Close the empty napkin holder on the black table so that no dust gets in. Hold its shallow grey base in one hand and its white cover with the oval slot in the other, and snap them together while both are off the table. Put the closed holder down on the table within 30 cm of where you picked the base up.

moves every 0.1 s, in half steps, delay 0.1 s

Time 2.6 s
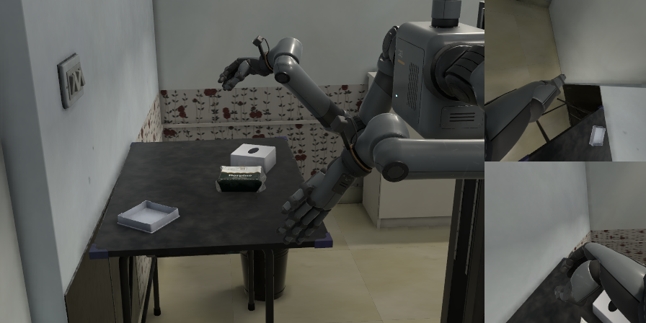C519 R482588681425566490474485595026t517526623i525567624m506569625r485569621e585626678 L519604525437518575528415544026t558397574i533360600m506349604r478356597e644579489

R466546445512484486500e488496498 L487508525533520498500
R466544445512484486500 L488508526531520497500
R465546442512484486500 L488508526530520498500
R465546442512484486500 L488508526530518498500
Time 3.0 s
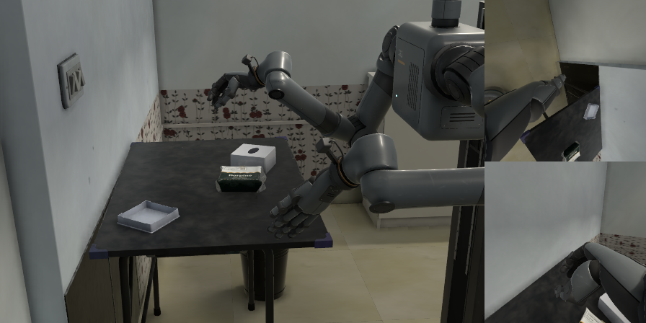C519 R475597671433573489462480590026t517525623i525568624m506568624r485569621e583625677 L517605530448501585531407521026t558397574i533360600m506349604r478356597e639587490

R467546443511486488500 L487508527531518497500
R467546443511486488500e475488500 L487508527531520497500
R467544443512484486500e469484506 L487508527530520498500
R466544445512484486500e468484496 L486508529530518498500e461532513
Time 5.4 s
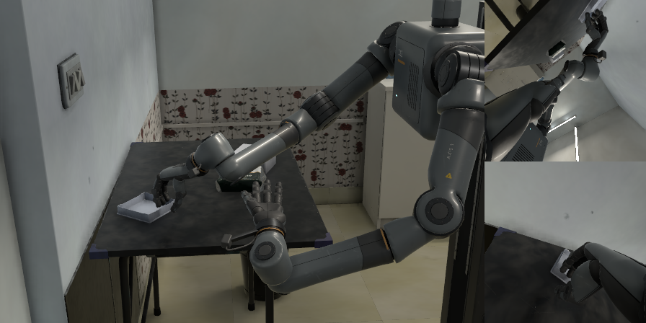C519 R444653616478598503414479546026t517525623i525568624m506568624r485569621e550601654 L506609560499412547493453412026t558397574i533360600m506349604r478356597e593619520

hold
R497498510
R492498527
R487500545
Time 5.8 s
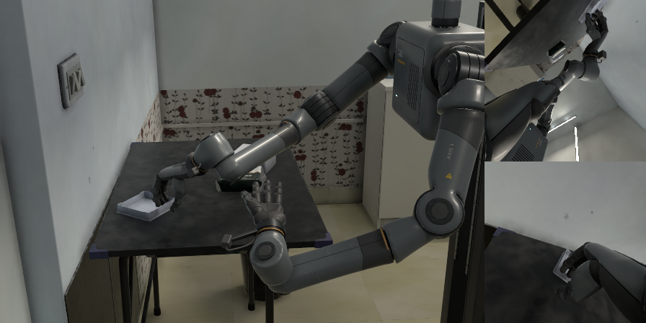C519 R443653618478598503414479546026t517525623i525568624m506568624r485569621e550601655 L506609560499412547494453412026t558397574i533360600m506349604r478356597e593619520

R483498557 L499500502
R485496553
R488498543
R493500526
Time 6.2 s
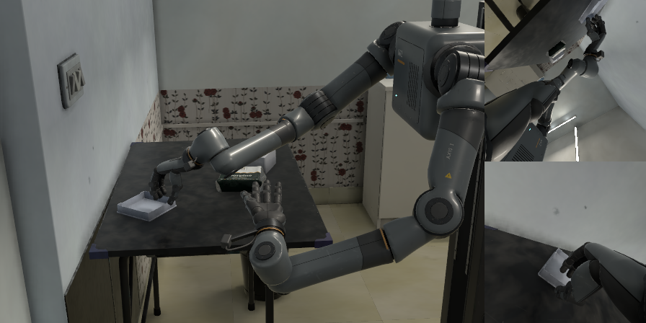C519 R440653629478598503414479546026t517525623i525568624m506568624r485569621e550602661 L505609560499412548494453412026t558397574i533360600m506349604r478356597e593619520

R497500510
hold
hold
R498518499
R496538498
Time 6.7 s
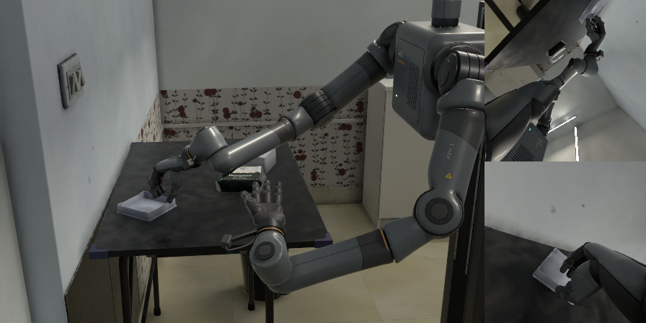C519 R439653631478598503414479547026t517525623i525568624m506568624r485569621e550602662 L506609560499412547494453412026t558397574i533360600m506349604r478356597e593619520

R498546499
R500540500
R500524500
hold
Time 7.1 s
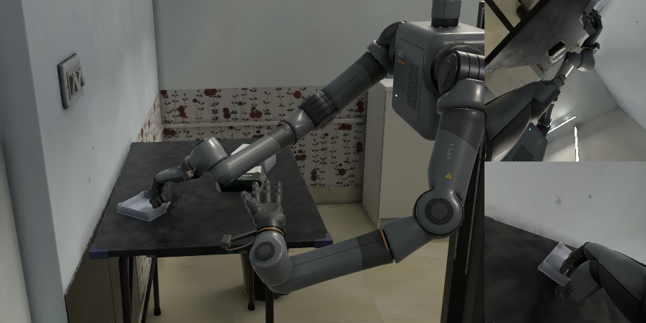C519 R439662631478598503414479547026t517525623i525568624m506568624r485569621e550602658 L505609560499412547494453412026t558397574i533360600m506349604r478356597e593619520

hold
hold
R500502500t500504500i500496500m500495500r500494500
R500504500
Rt500504500i500496500m500495500r501494500
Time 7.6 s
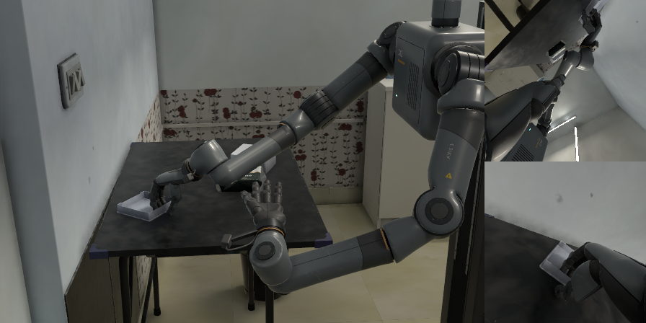C519 R439662631478598503414479547023t517527623i525566625m506566625r486566621e550602657 L506609560499412547494453412026t558397574i533360600m506349604r478356597e593619520

R500504500t500504500i500496500m500495500r501494500
Ri500496500m500495500r501494500
R499506502t500504500i500495500m500495500r501494500
Rt500504500i500495500m500495500r501494500
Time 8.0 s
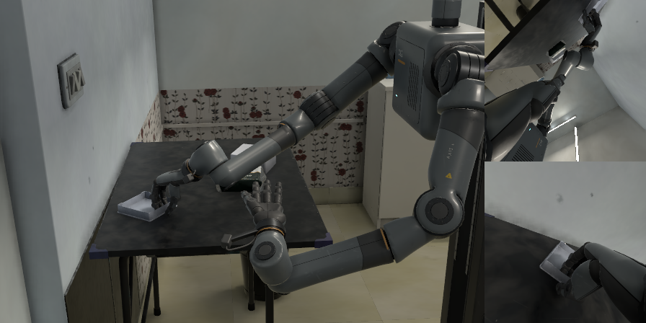C519 R439662631478598503414479546013t517531623i525561625m506560625r486558621e550602657 L506609560499412547494453412026t558397574i533360600m506349604r478356597e593619520

Rt500504500i500495500m500495500r501494499
Rt499504500i500495500m500495500
R502506501t499504500i500495500m500495500
Rt500504500i500495500m500497500r500499500
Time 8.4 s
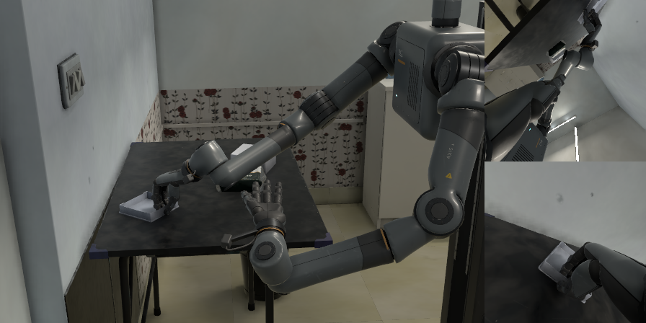C519 R439663631478598503414479546002t517536623i524555625m506553625r487552621e550602657 L506609560499412547494453412026t558397574i533360600m506349604r478356597e593619520

Rt500501500i500499500m500499500r500498500
Rt501509496i500495497m500497498r500496500
Rt502519493i499490495m500494497
Rt503525489i499486494m500493496r500496498
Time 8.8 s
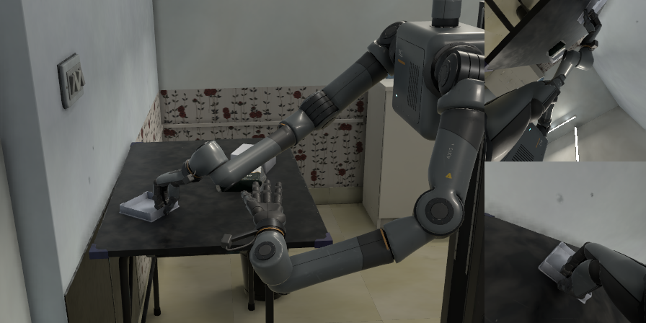C519 R439663631478597503414479546000t517538623i524553624m506552624r487550621e550602657 L506609560499412547494453412026t558397574i533360600m506349604r478356597e593619520

Rt503524490r500495498
Rm500493497
Rr500496498
R499502502r500495498
R499488502
R500468500
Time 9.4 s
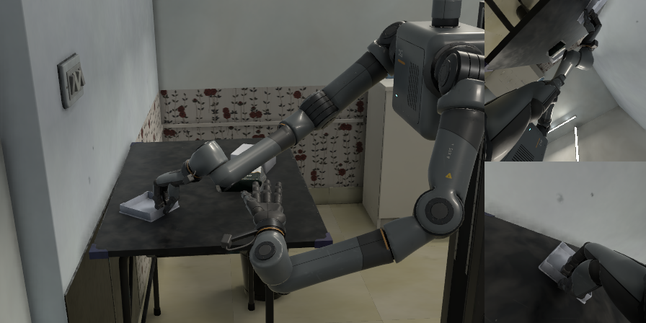C519 R439663631478598503414479546000t517539623i524553624m506551624r487549621e550602657 L506609560499412547494453412026t558397574i533360600m506349604r478356597e593619520

R500444500
R501430503
R502428501e492492527
R500434500e490488522
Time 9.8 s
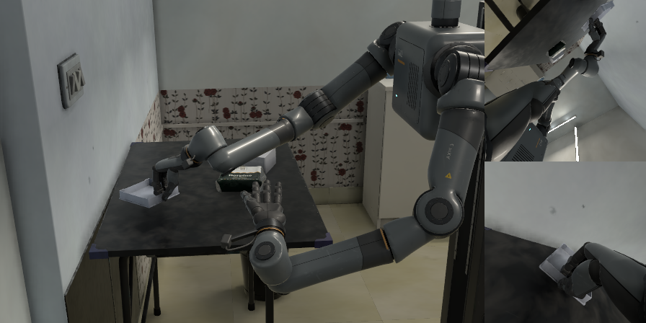C519 R439650631478598503414479547000t517539623i524553625m506551624r487548621e550602662 L506609560499412547494453412026t558397574i533360600m506349604r478356597e593619520

R498446499
R500460500
R500480500
hold
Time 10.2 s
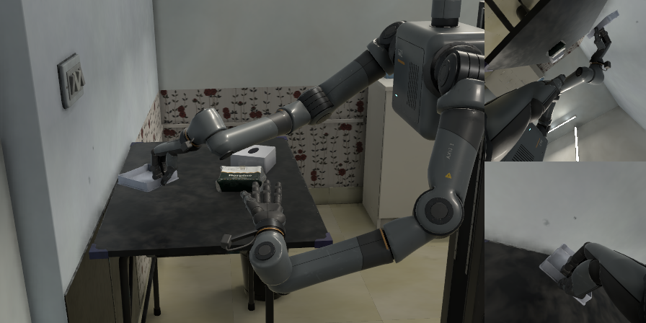C519 R439640631478598503414479546000t517539623i524553625m506551624r487548621e549600665 L506609560499412547494453412026t558397574i533360600m506349604r478356597e593619520

hold
hold
R510480499500498500500 L496500511
R518458496500494500500 L488500526
R528438495500490500500 L483498539
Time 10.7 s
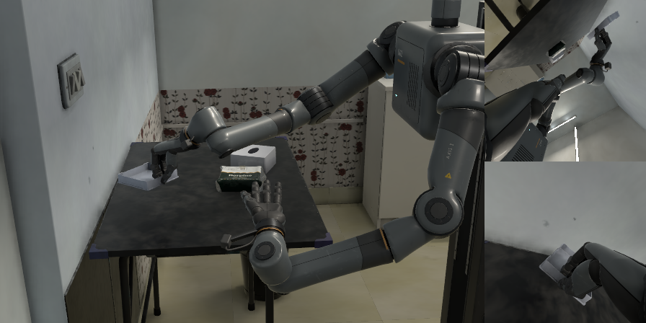C519 R439638631478598503414479546000t517539623i524553625m506551624r487548621e549600666 L505609561499412547494453412026t558397574i533360600m506349604r478356597e592619520

R538428493500490500500 L480498549
R549424490500486500500 L477500556
R560432487501482498500e513510539 L474500561
R572442485501480498500e519514540 L473500563
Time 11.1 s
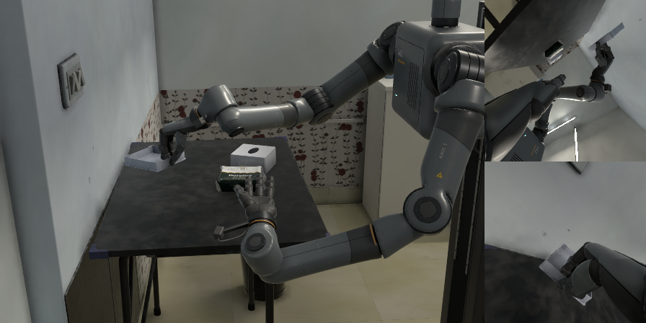C519 R447624629478597501410479539000t517539623i524553625m506551624r487548621e551602673 L501609571500412547494453412026t558397574i533360600m506349604r478356597e588620525

R582452483501478498500m500495498r500496498e526520537 L472500564
R585460482500476500500e529520534 L472500564
R586462481500476500500e528520531 L472500564
R588464480499476497500e527516526 L473498563
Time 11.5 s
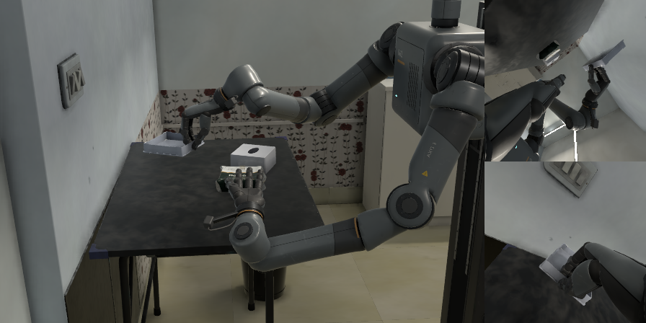C519 R467612625477597497405478521000t517539623i524553625m506551624r487548621e558607683 L494609586500412547494453412026t558397574i533360600m506349604r478356597e580620534

R586466481499476497500e524514522 L473500563
R587466479500476500500e523512520 L473500563
R586472481501476498500e522512519 L474500561
R580490482501474498500 L476498553
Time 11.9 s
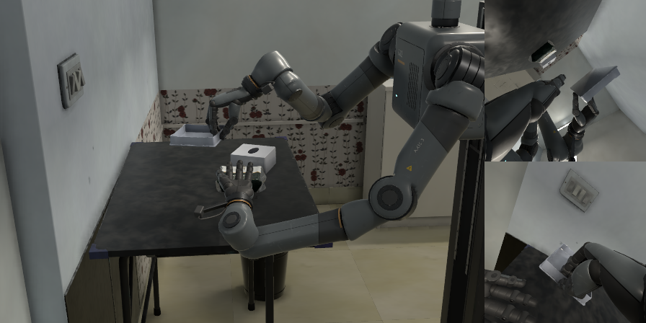C519 R483605621478597494403479506000t517539623i524553625m506551624r487548621e562610686 L489609599500412547494453412026t558397574i533360600m506349604r478356597e574619540

R566512484501476498500 L481500544
R537528491498484499500 L485500535
R514534496498492499500 L488500526
R503524499500496500500 L493500512
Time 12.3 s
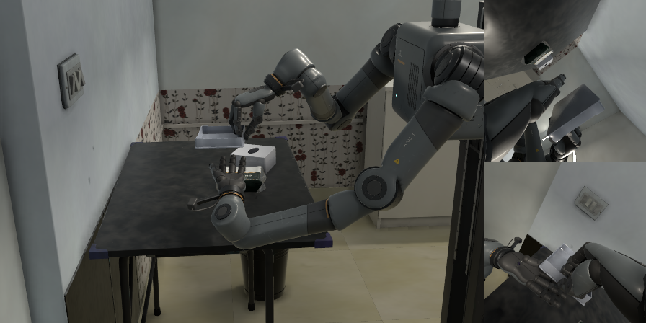C519 R497606617480598491403479490000t517539623i524553625m506551624r487548621e569613691 L484609609500412547494453412026t558397574i533360600m506349604r478356597e569616547

hold
hold
hold
R500500500
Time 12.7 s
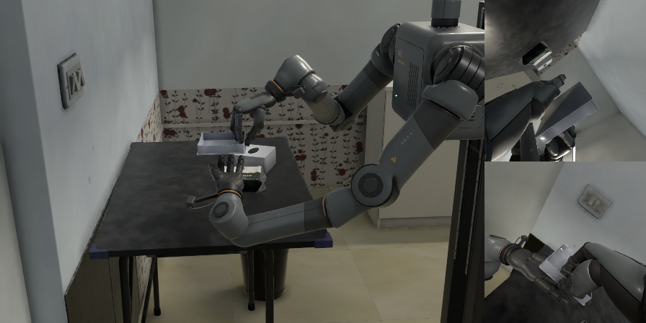C519 R497609617480598490403479488000t517539623i524553625m506551624r487548621e571614692 L483609610499412547494453412026t558397574i533360600m506349604r478356597e568616548

hold
R500508496
R501522489502500501500 L500500500
R503530486503500504500
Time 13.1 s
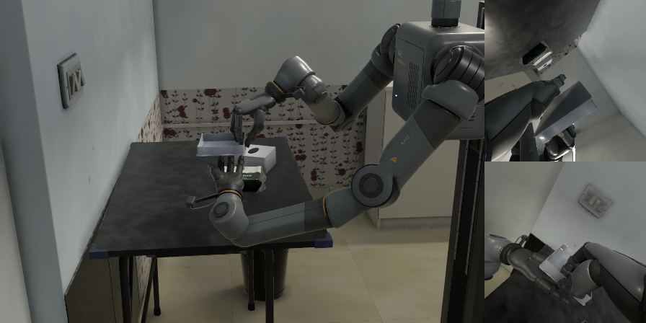C519 R497611617480598491403479489000t517539623i524553625m506551624r487548621e571614692 L483609610499412547494453412026t558397574i533360600m506349604r478356597e568616548

R502532488
R502530492
R502526496
R500518500
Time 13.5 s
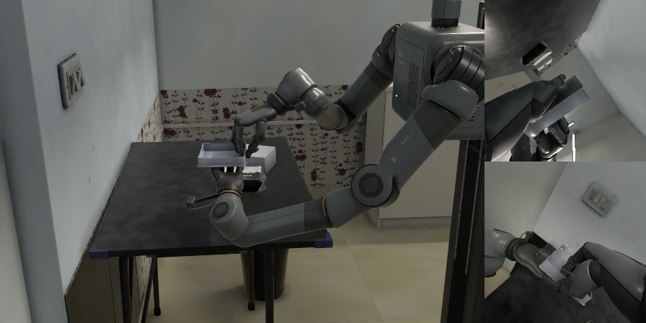C519 R497617614479597491403478488000t517539623i524553625m506551624r487548621e573616691 L483609610499412547494453412026t558397574i533360600m506349604r478356597e568616548

R500508500
Lm500498497
Li500497496m500498497
Li500497495m500498496
Rt501512496i499493497m500498499r500498499 Li500500499
R500498500t500499500i500499500m500499500r500499500 Lm500497495
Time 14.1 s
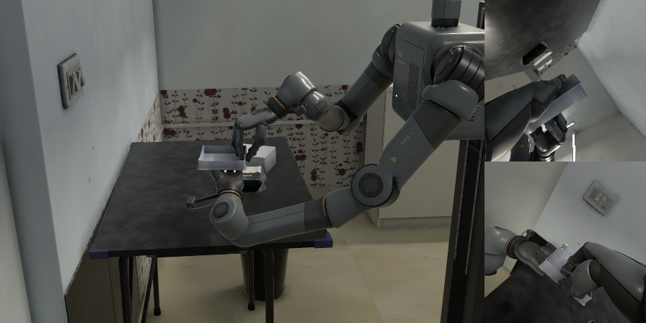C519 R497619614479597492403478488000t517539623i524553625m506551624r487548621e574616692 L483609610499412548494453412026t558397574i533359599m506349604r478356597e568616548

Ri500501500m500501500r500501500 Lm500497495
R500496500t500499500i500502500m500502500r500502500 Li500497496m500500499
Rt500499500i500502500m500503500r500503500
R500496500t500498500i500503500m500503500r500503500 Li501496495
